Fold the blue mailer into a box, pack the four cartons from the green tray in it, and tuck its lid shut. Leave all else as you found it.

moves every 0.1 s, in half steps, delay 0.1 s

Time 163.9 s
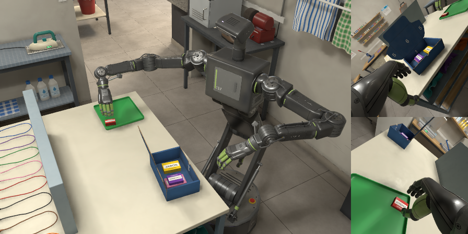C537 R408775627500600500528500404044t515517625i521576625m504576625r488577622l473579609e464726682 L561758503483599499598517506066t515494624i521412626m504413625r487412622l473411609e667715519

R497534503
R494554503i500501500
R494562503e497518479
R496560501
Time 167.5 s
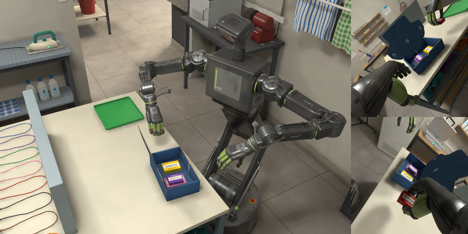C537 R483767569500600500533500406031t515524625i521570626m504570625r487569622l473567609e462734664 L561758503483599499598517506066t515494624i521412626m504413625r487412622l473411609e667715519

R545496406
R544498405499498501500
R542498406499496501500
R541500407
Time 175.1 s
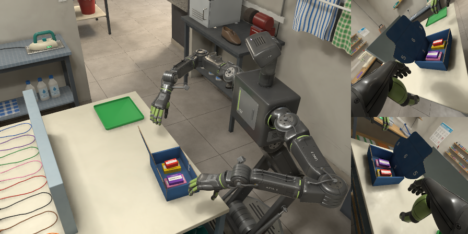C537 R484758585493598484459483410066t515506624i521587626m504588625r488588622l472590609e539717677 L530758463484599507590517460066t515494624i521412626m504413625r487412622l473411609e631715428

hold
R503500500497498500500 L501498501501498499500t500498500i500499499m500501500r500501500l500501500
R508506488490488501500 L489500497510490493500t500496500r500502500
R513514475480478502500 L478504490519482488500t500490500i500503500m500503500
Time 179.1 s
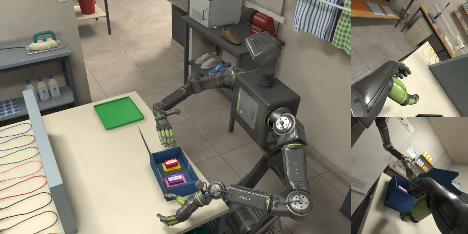C537 R494779561515574435517433427066t515506624i521587626m504588625r488588622l472590609e533751660 L490765452414528544529457585062t515491624i521415625m504414625r487414622l473412609e612739433

hold
hold
hold
R501498499
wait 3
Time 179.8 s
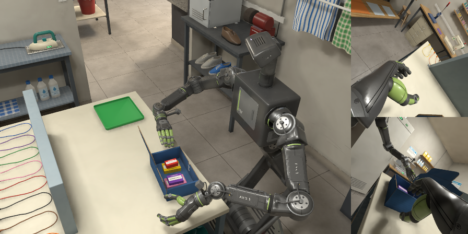C537 R494779560515574435517433428066t515506624i521587626m504588625r488588622l472590609e533751660 L490765452415528544529457585062t515491624i521415625m504414625r487414622l473412609e612739433

R501512501 L500498508
R500526503e500508494 L496498517
R500532503e500510492 L496498522e491522511
R499530501e500512492 L496498522e492526512
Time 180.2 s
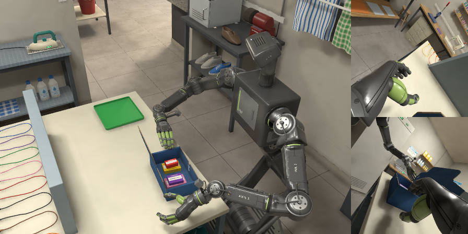C537 R494783561515574434517432428069t515506624i521590625m504591625r488588622l472590609e533752659 L490765456415528544530457585062t515491624i521415625m504414625r487414622l473412609e610742434

R501526501i500498500m500497500 L496500525
Ri499495500m499494501 L497498532
Ri499492500m500491501 L514492531
Ri499490501m500489501 L534488526e524514506
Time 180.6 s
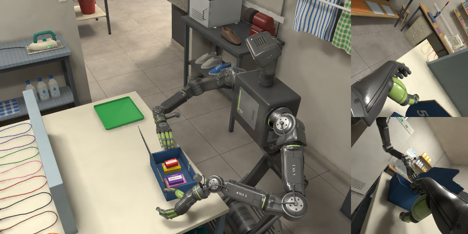C537 R494784561515572433517431430073t515506624i521593625m504594625r488588622l472590609e534754658 L490765461414528543529457585060t515489624i521415625m504414625r487414622l473412609e609745436

Ri500489501m500488501 L539488529e529522509
Ri499489501m499487501 L535488533t500504500e523522511
Ri499489500m499487500 L526488535t500506500e514518509
R503520497i499489500m499487500 L519490536e505520512
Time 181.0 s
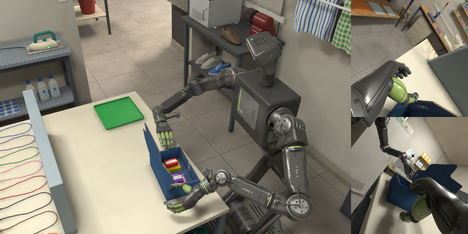C537 R494784561515572432517431430070t515506624i521590625m504591625r488588622l472590609e534754658 L498763467414528543529457585058t516488624i521415625m504414625r487414622l473412609e614749437

Ri500489500m500487500 L508494536500510500500t499508500e504518510
Ri500489500m500486500 L498494534500520500500e501504501
L490496528500530500500t499506500
Rm500486500 L486498523500536500500t500506500
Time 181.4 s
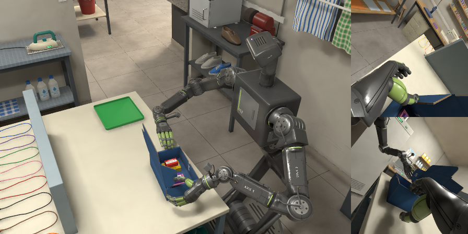C537 R494784561515572432517430430068t515506624i521589625m504590625r488588622l472590609e534754658 L499762474421528555540457581062t515492624i521415625m504414625r487414622l473412609e614749438

Ri500489501m500485500 L483498517500536500500
L482498516500536500500
Ri500489501m500484500 L482500516500538500500
Rm500484499 L481500517500538500500
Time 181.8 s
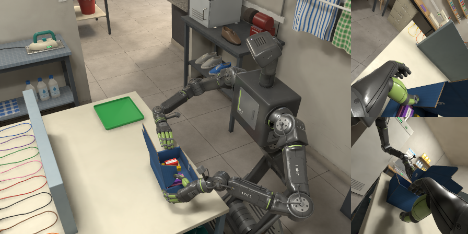C537 R494783561515572432517430430068t515506624i521588626m504590626r488588622l472590609e534754658 L495762479442528577564457564063t514493625i521415625m504414625r487414622l473412609e611742434

Ri499489500 L481498517500536500500
L480498520500536500500t501499500i500502500m500503500r500503500l500503500
Ri499489500m500484499 L480498526499536499500t501493500i500505500m500502500
Rm500483499 L480498531499536499500t501483499i500510500m500504500r500505500l500505500
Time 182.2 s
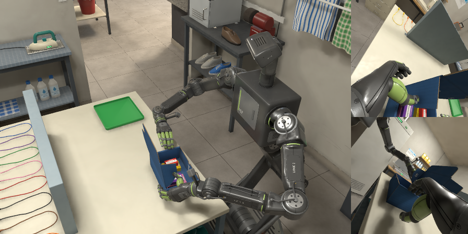C537 R494783560515572432517430430067t515506624i521588625m504589625r488588622l472590609e534754658 L492762483462528588577457547060t515491625i521417625m504416625r487416622l473414609e603738433

Ri500489500m500483498 L483496534500532500500t502473496i499515499m500508499
L485496535500524500500t502473495i499516498m500510499r500505500l499505500e461508513
L486498529500514500500m500511498e471502510
Rm500482498 L486500526500504500500t500510502i501497501m500503501r500505500l500505500
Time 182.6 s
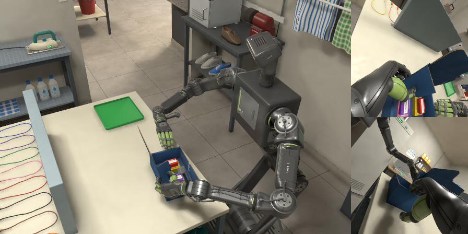C537 R494783560515572432517430430067t515506624i521587625m504589625r488588622l472590609e534754658 L490761489478527594584457532023t516466621i520431624m504426624r487421622l472420609e595740436

L489500521500496500500t500509503i501497501m500497501r500509500l500508500
L492500515500492500500t500505502i500499501m500497501r500506500l500505500
L494500511499490499500t501493498i499503499m500500499r500499500l500499500
Rm500482498 L494500511499490499500t500499500i500501500m500501500r500502499l500501500
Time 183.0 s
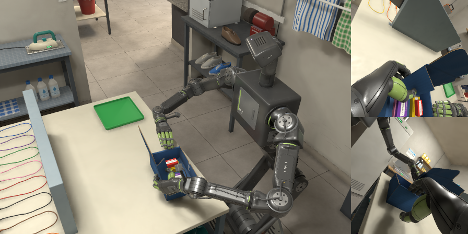C537 R494783560515572432517430430067t515506624i521587625m504588625r488588622l472590609e534754658 L487761492475528593583457536031t515473623i521430625m504425625r487426622l472424609e594739437

L492500509500492500500t501491498i500504499m500504499r500503499
L492500509500494500500t502483495i500509498m500506499
L492498509t503474490i500514496m500508498r501504499l500503500
L490498507t503479492r501504499
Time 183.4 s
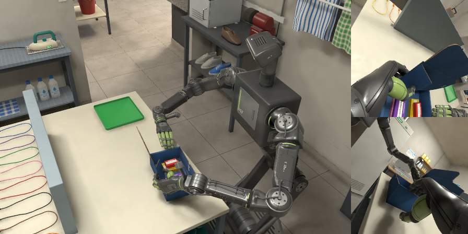C537 R494783560515572432517430430066t515506624i521587625m504588625r488588622l472590609e534754658 L486761494471528591581457539012t516460620i521436623m504431624r487428621l472425609e593739437

Rm500481498 L488500505t502485495i500512497m500506499r500506499l500504500
L491498505t501490497i499513497m500505500r500503500
L494498505t501489496i499514496m500506499r500503500
L495500507t501487495i499514495m500506499r500503500l500502500
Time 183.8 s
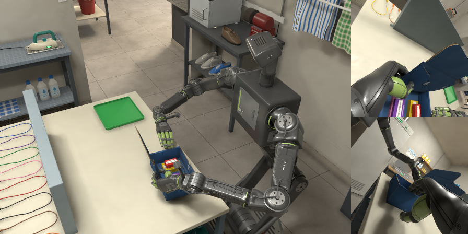C537 R494783560515572432517430431066t515506624i521586625m504588625r488588622l472590609e534754658 L484761494470528591581457540004t516456620i520439624m504435624r488432621l472429609e591739437

L495500507t502485494i500514495
Li500514495r500503499
L500500508t502484493i500515495m500506498r500503499l500502500
Ri499491500
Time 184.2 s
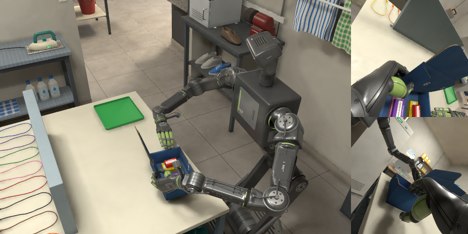C537 R494783560515572432517430431065t515506624i521586625m504587625r488588622l472590609e534754658 L484760494470528591581457540003t516456620i521440624m504436624r487433621l472430609e591739438

hold
Ri499492500 L500502508
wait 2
Ri500493499
hold
Ri500493500 Lt501484493i499516494m501507498
Ri500494500
L503504506t501485494i500515495
L507504505t501489496i500511496m500504498r500502500
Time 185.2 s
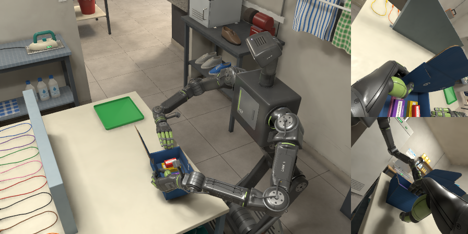C537 R494783560515572432517430431065t515506624i521586625m504587625r488588622l472590609e534754658 L484760494470528591581457540003t515457621i520441624m504437624r487433621l472431609e591739437

Ri499494501 L510504505t500496499i500503499m500501500r500501500
Ri499495501 L510502505t500500499i499499500m500499500r500499500l500499500
Rm500482499 L510502502t500501500i500497500m500498500r500498500l500498500
L511500501t501499499i500500499m500500499r500500499l500501500
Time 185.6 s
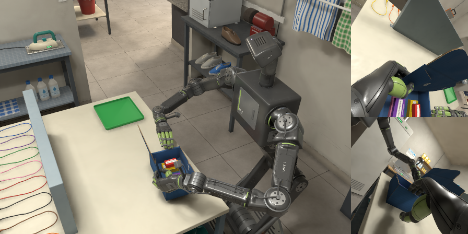C537 R494783560515572432517430431066t515506624i521587626m504588625r488588622l472590609e534754658 L486761494470528591581457539007t515459621i520439624m504435625r487431621l473428609e592739437

L511500498t501501500i500498500m500499500r500499499l500499500
Ri500493500 L510498493t501508501i500494501m500495500r500496500l500496500
Rm500480497 L511498488t501515502i500491501m500491500r500493500l500495500
L511498482500500500500t501518502m500491500r500493500l500496500
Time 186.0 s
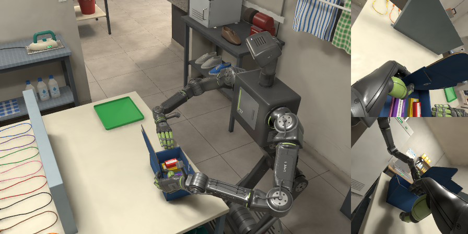C537 R494783560515572432517430431067t515506624i521588626m504589626r488588622l472590609e534754658 L487761494471528591581457539016t514464622i520435625m504431625r487427621l473424609e595739436

L513500478500504500500t501519502i501493500r500492500l500495500
Rm500479497 L514500477500508500500t501518501i501493500m500497501l500493500
L511502474500510500500t501515501r500499500l500497500
L509502471499512499500t500506500i500494500m500497500
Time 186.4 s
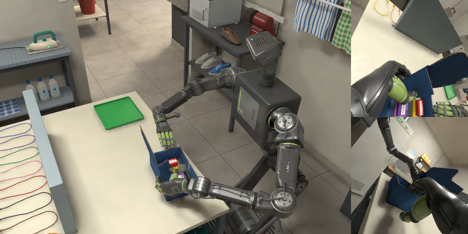C537 R494783560515572432517430431067t515506624i521587625m504589626r488588622l472590609e534754658 L491761488475528593583457535050t516489624i521425625m504423625r487419621l473416609e598739435

L506502468499516499500t500498500m500497500l500502500
Ri500493500m500479496 L503502465500518500500t499498500i500494500m500495500r500497500l499498500
L504504459500518500500m500496500
L504502456500518500500
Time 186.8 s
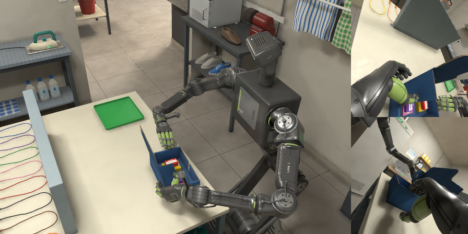C537 R494783560515572432517430431066t515506624i521587625m504588625r488588622l472590609e534754658 L493761480487528595587457525055t515489624i521419625m504419625r487418621l472416609e597741436

L502500472
L499500493500504500500
R501526504
hold
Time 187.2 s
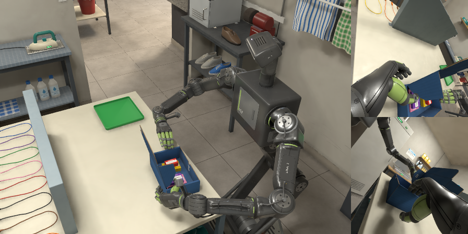C537 R494783560515572432518430431066t515506624i521587625m504588625r488588622l472590609e534754658 L493762476492528596588457520056t515489624i521418625m504418625r487417621l472415609e595741437

Rm501479497
hold
Ri500494500
L496500501
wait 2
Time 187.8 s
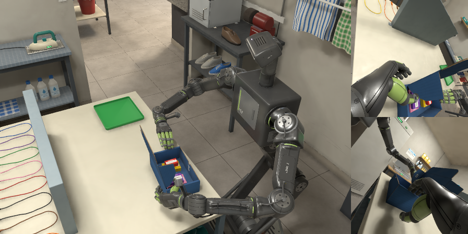C537 R494783560515572432517430431066t515506624i521587625m505588625r488588622l472590609e534754658 L493762476492528596588457520056t515489624i521418625m504418625r487417621l472415609e595741437

Ri500494501m500478497 L500498503
hold
R503512503t500503500i500496500m499493500r500494500l500494500 L503500500497506503500t500505500i500495500m500495500r500495500l501498500
R503490503t500508500i499494500m500496500 L509506495490518509500
R497466503513508499500i499495500m500497500 L513510494482526513500t500504500
R490444501521516500500t500507500i500495500m500498500r500496500l500497500 L516510494482528513500
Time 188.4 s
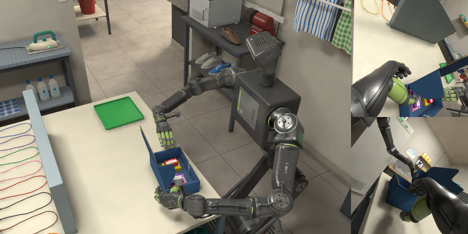C537 R493780560514575435515433427056t515512624i521583626m504584625r488582622l473584609e533751660 L494764475501534594592463513065t515493624i521413625m504413625r487412621l473413609e593741438

R487440501527522500500t500496500i500503500m500501500r500504500l500504500 L520506493482528513500
R486454499527526500500 L520508493482528516500e483492502
R483468496526526499500 L519508494482528516500
R482474498526526499500i500501500 L517510495482528516500
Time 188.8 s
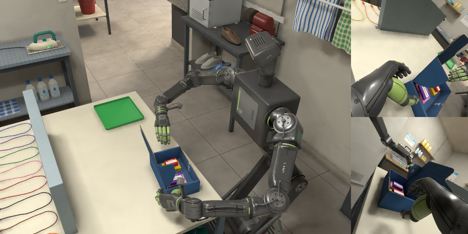C537 R490772561505585448503447415060t515510625i521585626m504585625r488585622l473587609e530739665 L498766474514546588596473499066t515494624i521413625m504413625r487412621l473413609e590740438

R482476498527526497500 L519508497482528519500
R482478498527526497500 L521506500483526520500
R482478498526528496500 L521506503486524523500
R479478500523530493500 L522506504487524525500
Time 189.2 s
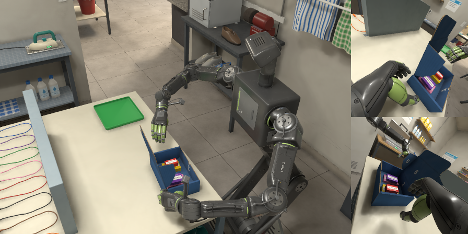C537 R485767561498595468482468407062t515509625i521585626m504585625r488586622l473588609e526731664 L503769473523561576597487480066t515494624i521413625m504413625r487412621l473413609e590740438

R477482502519530488500 L524504506489522526500
R476486506515528484500 L525502507490520528500
R474490507510528481500 L525502510491520529500
R475492509504528478500 L525500513493520531500
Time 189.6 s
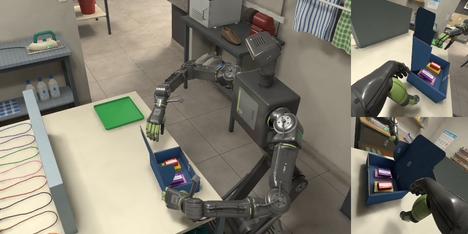C537 R480764562502598478462481410062t515509625i521585626m504585625r488586622l473588609e522729661 L507770474522570568594503467066t515494624i521413625m504413625r487412621l473413609e594742438

R478494512501528475500 L525500513495518531500
R477498513499526474500e492494494 L525500513495516531500
R477500513496526474500 L526500514497516532500e529508496
R478500514494526473500 L528500513497516532500
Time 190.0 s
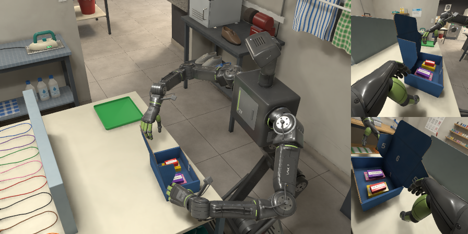C537 R475764564516596476441490420062t515509625i521585626m504585625r488586622l473588609e520728660 L512771476513578562586523454066t515494624i521413625m504413625r487412621l473413609e600745437

R478500514493524474500 L525500513497516532500
R478500514493524474500 L525500513497516532500
R478500514494524473500 L525500513495518531500
R479500516496524474500 L525502513495518531500
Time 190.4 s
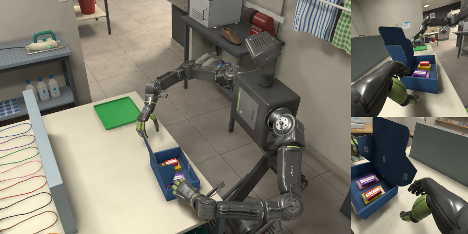C537 R469764567532588466425502434062t515509625i521585626m504585625r488586622l473588609e519728659 L517772479499581558569542441066t515494624i521413625m504413625r487412621l473413609e606747437

R479500516496526474500 L523504514495516534500
R478502514496526474500 L523506514497514535500
R479502513493526474500 L523510517498512534500
R479500513491526475500 L520516517501510534500
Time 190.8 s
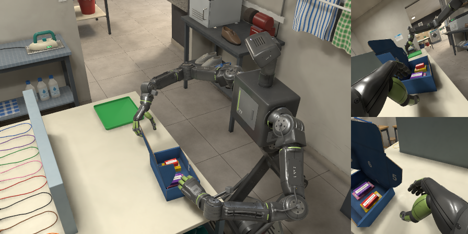C537 R465764570542579455415516449062t515509625i521585626m504585625r488586622l473588609e519729658 L521773482485581556550556433066t515494624i521413625m504413625r487412621l473413609e612751439

R481500512491528478500 L513524518502506533500
R484500509491530481500 L505532520504498529500
R485502508488530484500 L501530516505494520500
R486500505488530487500
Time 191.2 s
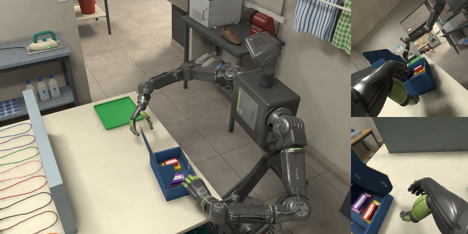C537 R461764571542570442410525465062t515509625i521585626m504585625r488586622l473588609e520729660 L522779485470575558537566434066t515494624i521413625m504413625r487412621l473413609e617758443

R486500502488532489500
R487500501485534492500 L500498500
R490500498483534493500
R492500497485534495500
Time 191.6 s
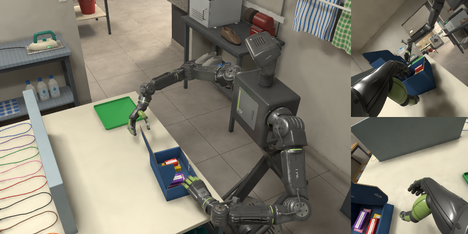C537 R457764571529558424406530487062t515509625i521585626m504585625r488586622l473588609e523730663 L521780486468574558536567435066t515494624i521413625m504413625r487412621l473413609e617758444

R493500495486534496500
R495500494486534499500
R495500494486534499500e508496509
R493500493485534498500
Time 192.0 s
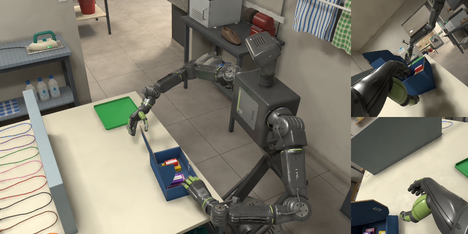C537 R454764569512550414405531505062t515509625i521585626m504585625r488586622l473588609e526729665 L521780486468575558536567435066t515494624i521413625m504413625r487412621l473413609e617758444

R493498490483534499500
R496500490483534499500
R495498491486534499500
R492498491486536499500
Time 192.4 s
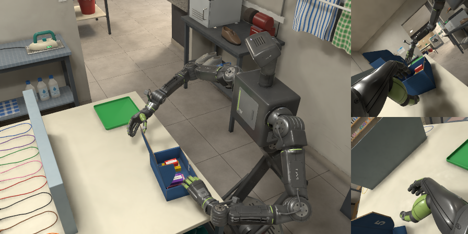C537 R452764567490540409409534524062t515509625i521585626m504585625r488586622l473588609e527734665 L521780486468575558536567435066t515494624i521413625m504413625r487412621l473413609e617758444

R492500491484536501500
R493500490483534499500
R496498493487526501500
R499498499494514500500
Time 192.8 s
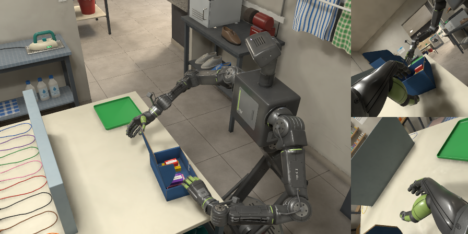C537 R449764565466529411419539543062t515509625i521585626m504585625r488586622l473588609e528745660 L521780486468575558536567435066t515494624i521413625m504413625r487412621l473413609e617758444

hold
hold
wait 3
L503496500
hold
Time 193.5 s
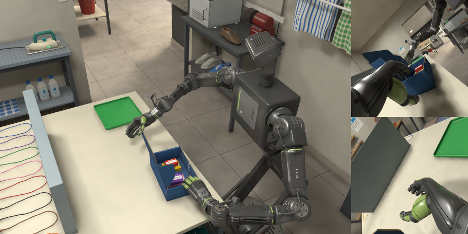C537 R449764565464529411420539545062t515509625i521585626m504585625r488586622l473588609e528745660 L521780486468575558536567435066t515494624i521413625m504413625r487412621l473413609e617758443

hold
L504498502
hold
R501496499 L503500500
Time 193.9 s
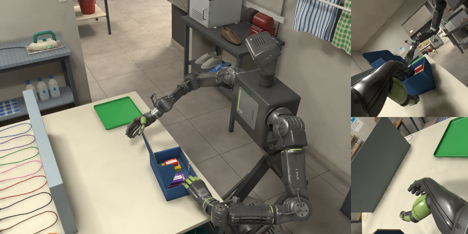C537 R449764565465529411420539545062t515509625i521585626m504585625r488586622l473588609e528745660 L522780486468575558537567435066t515494624i521413625m504413625r487412621l473413609e617758443

R503496492 L500506500e496498498
R506498486 L500514500
R508498482 L499520499
R508498482 L501526501
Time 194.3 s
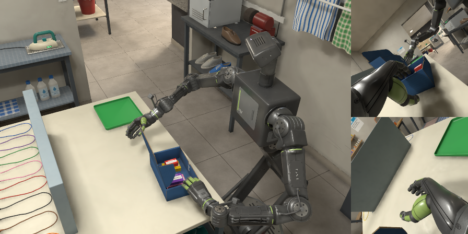C537 R450764562465529411420539545062t515509625i521585626m504585625r488586622l473588609e528747658 L521783486468574559536567435066t515494624i521413625m504412625r487412621l473413609e617759444

R514496477 L501526501
R520496474 L504526502
R532494488 L501524504m500504501
R544492504e512494519 Li500503501m500507501
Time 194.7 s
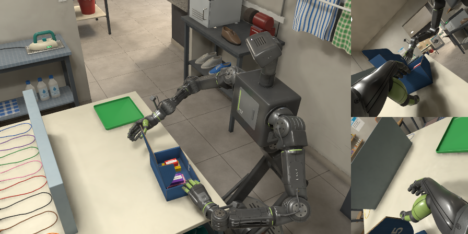C537 R454763558464529411420539545059t515512625i521585626m504585625r488586622l473588609e528749656 L522785485466573560535569436071t515494624i521409625m504406624r487412621l473413609e617760445

R549490504t500496500e514492522 Li500505501m500509502
R547490498t500495500 Li500506501m499510502
R543490491499498501500t500493500e514512504 Lm499512502
R539492487e513522496 L501518507i499506501m499512501
